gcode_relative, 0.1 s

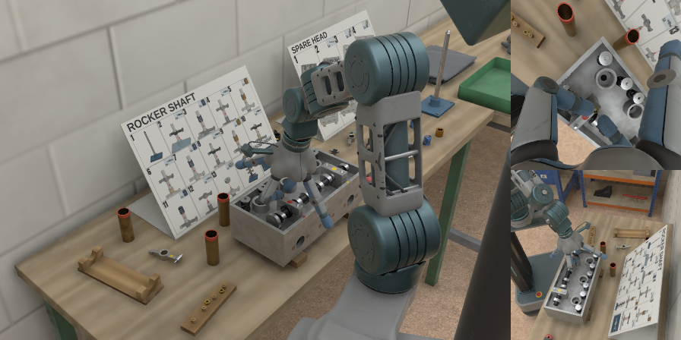R 244 -434 134, 19 -9 -98, -44 -90 0, 15, tips 0 -17 128, 124 0 138, 0 17 128, -124 0 138. Base. Camera 72 556 908, 19 -80 -57, -98 -22 -1

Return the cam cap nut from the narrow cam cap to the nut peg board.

G91 G1 X-0.1 Y0.0 Z-1.2 A-0.2 B0.2 C-0.3 S14.9
